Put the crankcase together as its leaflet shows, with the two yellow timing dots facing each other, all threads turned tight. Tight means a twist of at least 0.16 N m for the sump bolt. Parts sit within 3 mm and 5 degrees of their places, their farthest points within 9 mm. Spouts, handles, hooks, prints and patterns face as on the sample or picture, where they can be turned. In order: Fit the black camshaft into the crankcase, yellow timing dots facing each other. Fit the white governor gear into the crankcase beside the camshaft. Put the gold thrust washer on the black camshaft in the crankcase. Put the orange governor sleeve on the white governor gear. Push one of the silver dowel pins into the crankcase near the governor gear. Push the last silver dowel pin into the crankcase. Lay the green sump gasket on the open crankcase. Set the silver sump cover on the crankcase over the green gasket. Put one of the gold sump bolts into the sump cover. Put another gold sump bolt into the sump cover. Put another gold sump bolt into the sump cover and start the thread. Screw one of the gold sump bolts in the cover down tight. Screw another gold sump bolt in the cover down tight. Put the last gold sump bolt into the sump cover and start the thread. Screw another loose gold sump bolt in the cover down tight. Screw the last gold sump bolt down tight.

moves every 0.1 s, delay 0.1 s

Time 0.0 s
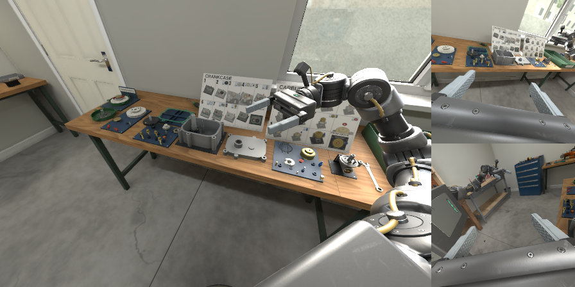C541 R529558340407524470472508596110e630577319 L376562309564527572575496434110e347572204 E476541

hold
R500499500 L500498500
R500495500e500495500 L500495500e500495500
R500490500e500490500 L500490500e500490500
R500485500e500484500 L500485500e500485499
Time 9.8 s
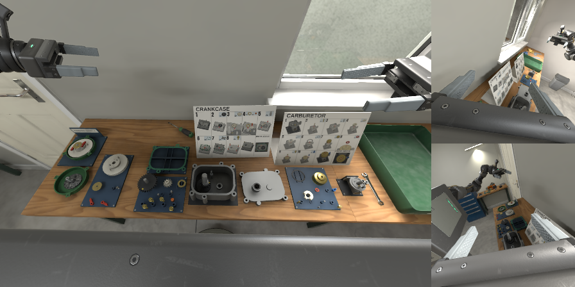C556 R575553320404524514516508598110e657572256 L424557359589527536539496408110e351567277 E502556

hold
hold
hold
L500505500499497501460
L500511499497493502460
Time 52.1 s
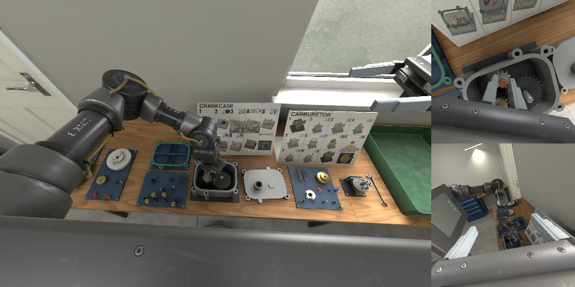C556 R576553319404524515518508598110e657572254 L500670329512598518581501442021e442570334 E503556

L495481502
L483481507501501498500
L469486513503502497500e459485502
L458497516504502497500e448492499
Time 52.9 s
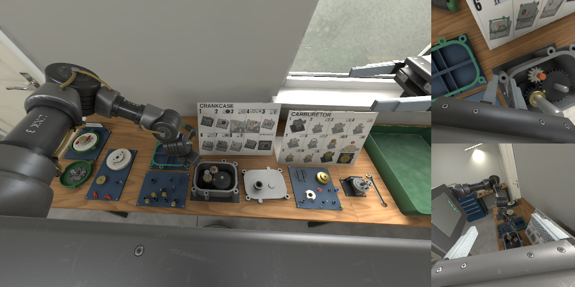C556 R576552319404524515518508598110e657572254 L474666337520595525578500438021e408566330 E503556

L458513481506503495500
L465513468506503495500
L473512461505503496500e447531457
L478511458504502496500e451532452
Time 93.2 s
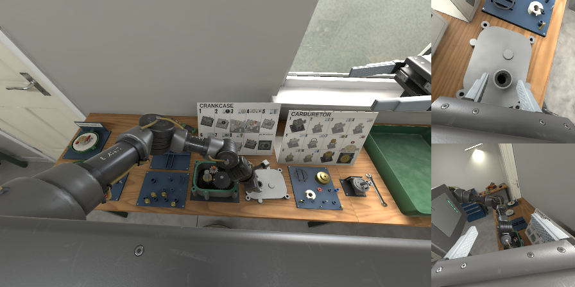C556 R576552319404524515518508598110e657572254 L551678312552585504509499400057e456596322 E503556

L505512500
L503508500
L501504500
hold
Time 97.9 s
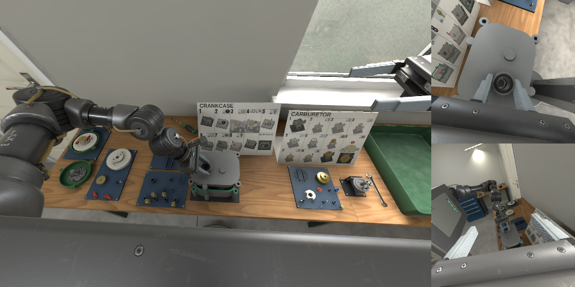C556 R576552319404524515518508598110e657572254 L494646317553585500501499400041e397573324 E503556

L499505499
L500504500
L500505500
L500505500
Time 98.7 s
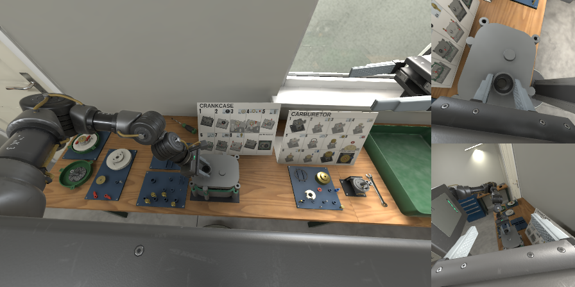C556 R576552319404524515518508598110e657572254 L494651316553585500501500400041e397578322 E503556

L500505499
L500505499
L500504500
L500504500
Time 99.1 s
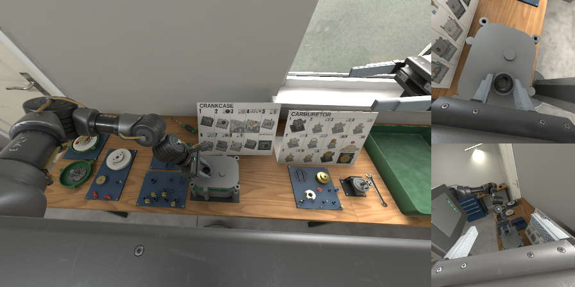C556 R576552319404524515518508598110e657572254 L494653316553585500501500400041e397579322 E503556

L500504500
L500505499
L500505499
L499505500
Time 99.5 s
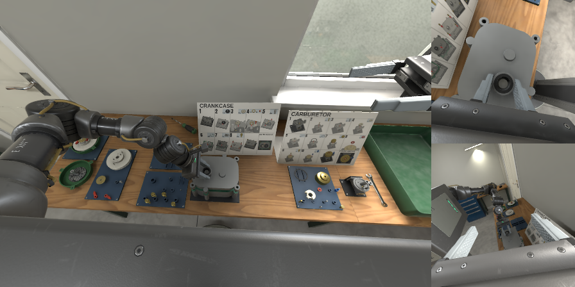C556 R576552319404524515518508598110e657572254 L494656316553585500501500400041e397581321 E503556

L500504500
L500504500
L500504499
L500505499
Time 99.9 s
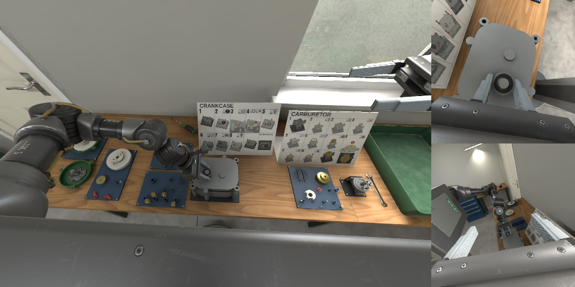C556 R576552319404524515518508598110e657572254 L494658316553585500501500400041e397583321 E503556

L500505500
L500505500
L500508499
L500508499501500500500
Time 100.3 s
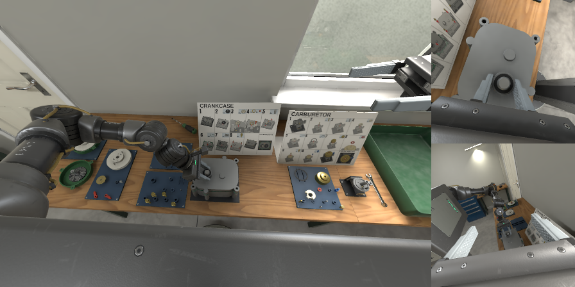C556 R576552319404524515518508598110e657572254 L494660317553585500501499400041e397584320 E503556

L500508499
L500508499
L500508499
L500510499
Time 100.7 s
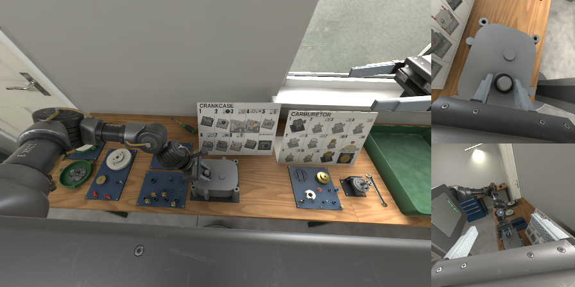C556 R576552319404524515518508598110e657572254 L494662317554584500501500400041e397586319 E503556

hold
hold
L500499500500500500500
hold
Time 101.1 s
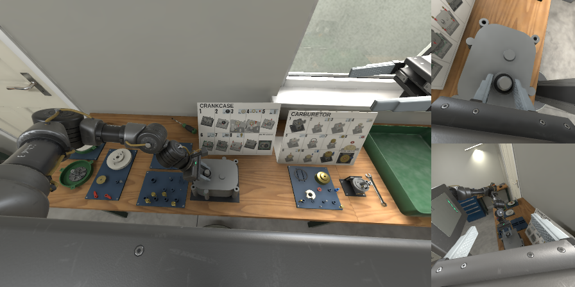C556 R576552319404524516518508598110e657572255 L494662317554584501501500400041e396586319 E503556

hold
hold
hold
hold
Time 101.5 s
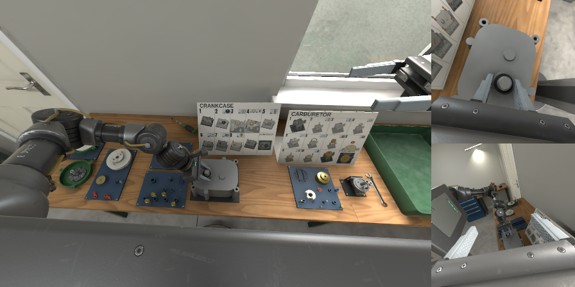C556 R576552319404524515518508598110e657572254 L494662317554584501501500400041e396586319 E503556

L500501500500500501510
L500501499500500501507
hold
hold
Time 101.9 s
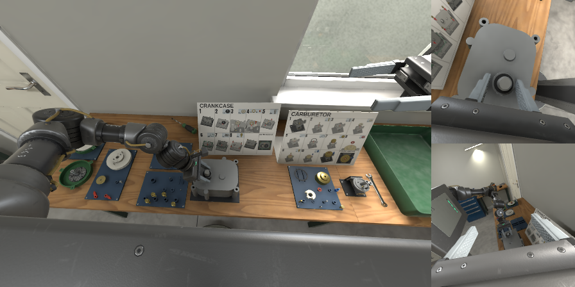C556 R576552319404524515518508598110e657572254 L494662316554584500501500400050e397586319 E503556

L500495500
L500485500
L494477499500499500500
L484473496500497501500
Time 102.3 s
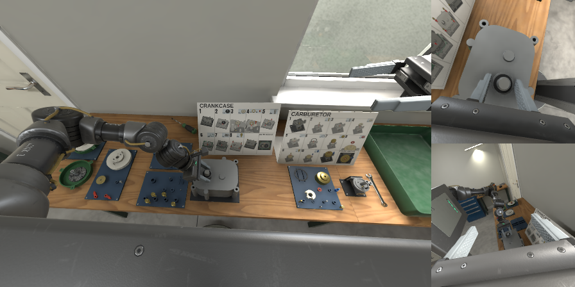C556 R576552319404524515518508598110e657572254 L494660316553585501501500400048e397584320 E503556

L471481493500496501500
L459497490499494501500
L451510487499493501500
L448515487500493502500
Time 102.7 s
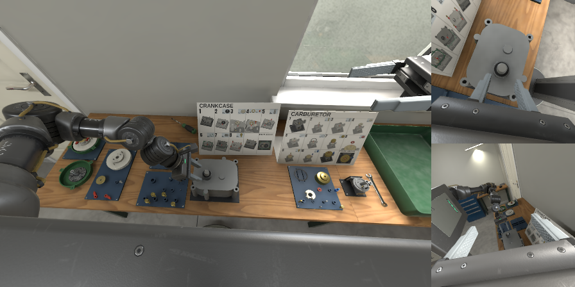C556 R576552319404524515518508598110e657572254 L483653314552585503507500400048e386579316 E503556

L448517487500493502500e457499460
L450517487500493501500
L451517487500492501500
L450517487499492502500
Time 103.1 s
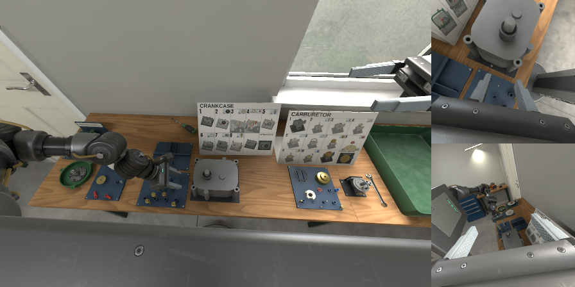C556 R576552319404524515518508598110e657572254 L462659309550586509517500401048e368579299 E503556

L451517488499493502500
L452517488500493501500
L456517489500494501500
L464515491500495501500
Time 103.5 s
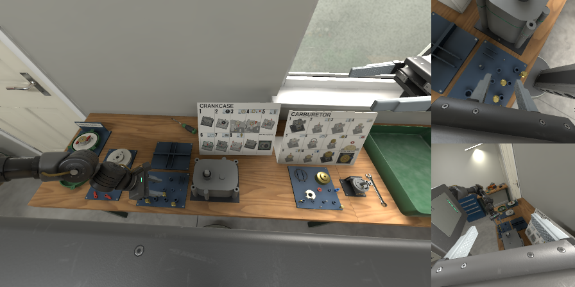C556 R576552319404524515518508598110e657572254 L439667303546588514529500404048e353576276 E503556

L476513495500496501500
L489511498
L499508500
hold
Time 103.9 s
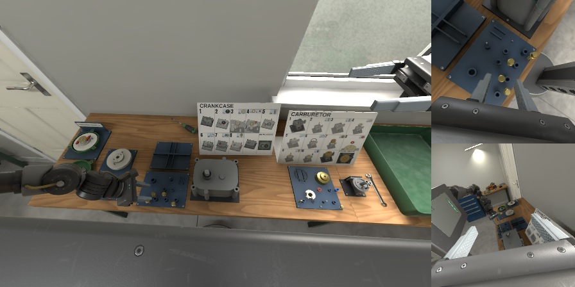C556 R576552319404524515518508598110e657572254 L431673301545588516533500406048e351575272 E503556

hold
hold
L502506501500499500475
L505513502500498500500
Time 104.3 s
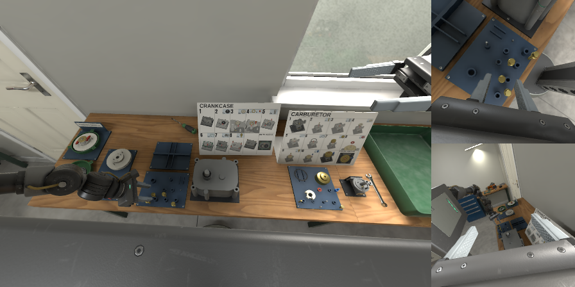C556 R576553319404524515518508598110e657572254 L431673301545588516533500406048e351576272 E503556

L505514502e506509508
L503510502e504505507
L502505501
hold
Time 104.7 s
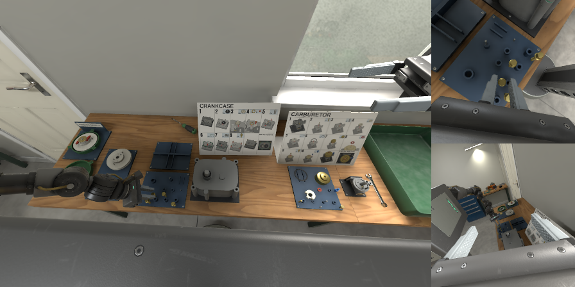C556 R576552319404524515518508598110e657572254 L433678302545588516535500406023e353579275 E503556

hold
L500500500
hold
hold
hold
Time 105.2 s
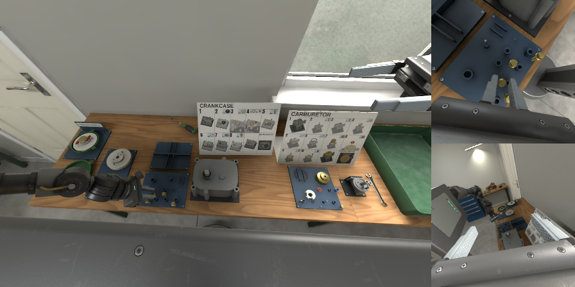C556 R576552319404524515518508598110e657572254 L433678302545588516535500406023e353579275 E503556

hold
L500500500500500500477
hold
hold
hold
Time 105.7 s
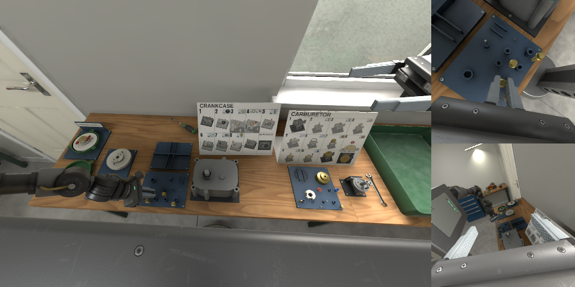C556 R576552319404524515518508598110e657572254 L433678302545588516535500406012e353579275 E503556

L500494500
L500485500
L500473500
L500462499
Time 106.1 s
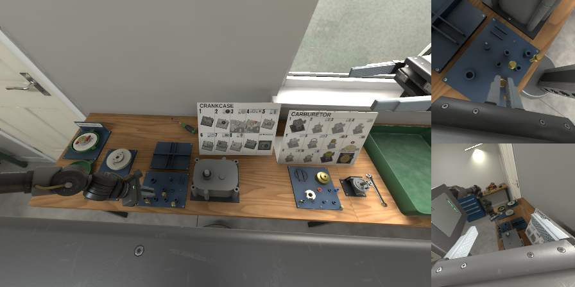C556 R576552319404524515518508598110e657572254 L433674302545588516535500406012e352578275 E503556

L503455501
L507454505500499500500
L517461512500496500500
L529470520500494500500
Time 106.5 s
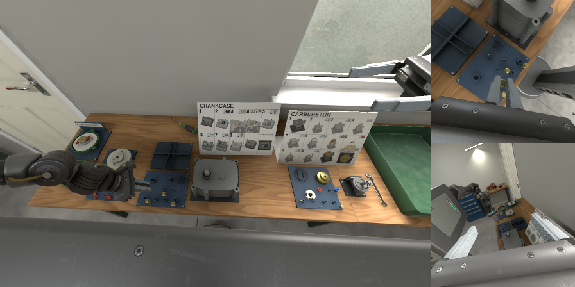C556 R576552319404524515518508598110e657572255 L436654304544588518537500407012e350568275 E503556

L539482526500492500500e525505551
L544491530500491500500
L547497531500491500500
L548500531500491500500
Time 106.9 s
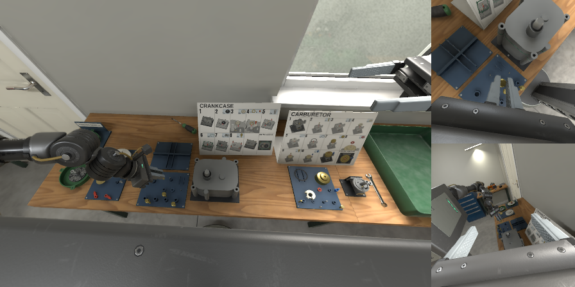C556 R576553319404524515518508598110e657572254 L451650314542588522546500411012e359570290 E503556

L549500528500490500500
L549499525500490500500
L550499522500490500500e562499547
L551500519500490500500e566496542
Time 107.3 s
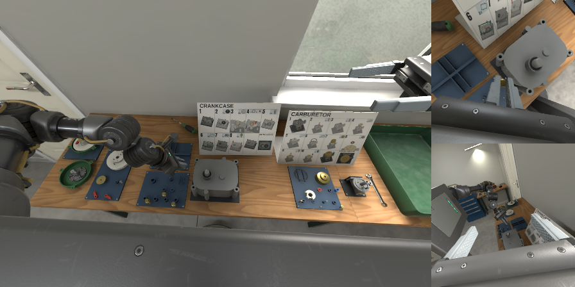C556 R576552319404524515518508598110e657572254 L471650325539588528558500419012e381574313 E503556

L553499516501490500500
L554499513501490500500
L553499509500490500500
L554499507500490500500
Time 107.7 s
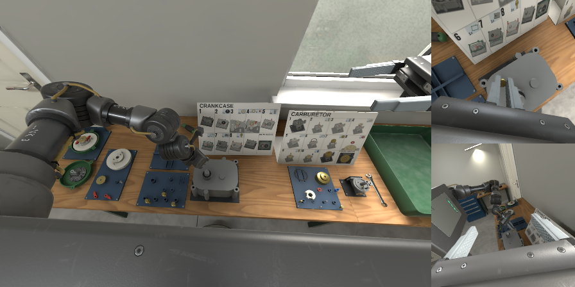C556 R576552319404524515518508598110e657572254 L496650332534588534570500429012e416573331 E503556

L554499506500490500500
L552500505500491500500
L547501504500492500500
L540502503500493500500
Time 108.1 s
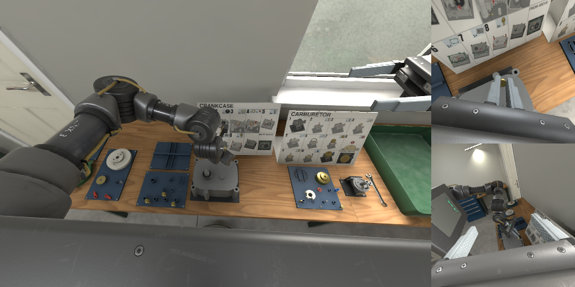C556 R576552319404524515518508598110e657572254 L518650334529588538579500439012e443573333 E503556

L528504502500495500500
L513507501501497499500
L503507501
L499503500500500500500
